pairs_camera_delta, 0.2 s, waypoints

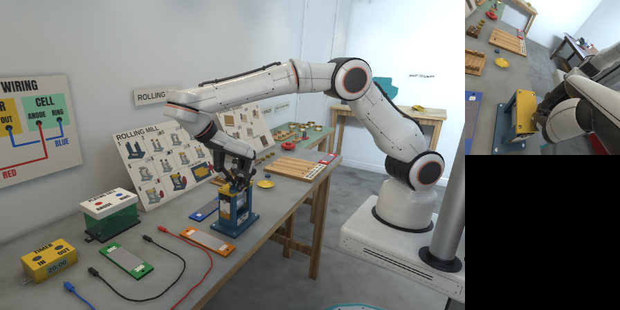R 3 91 834, 4 93 37, 91 -18 37, 0, tips 38 70 169, 33 79 178, 11 82 178, -14 61 79, -31 59 72. Base. Camera 527, 0 -94 -33

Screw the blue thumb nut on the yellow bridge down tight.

position x=-2 y=+2 z=-2 rotation rx=-0.3 ry=+2.9 rz=+0.9 thumb thumb_x=-9 thumb_y=+23 thumb_z=-11 index index_x=-5 index_y=-26 index_z=-11 middle middle_x=-3 middle_y=-23 middle_z=-12 ring ring_x=-1 ring_y=+0 ring_z=-1 little little_x=+1 little_y=+0 little_z=+0 | base forward=+0 left=+0 turn_left=+0.0
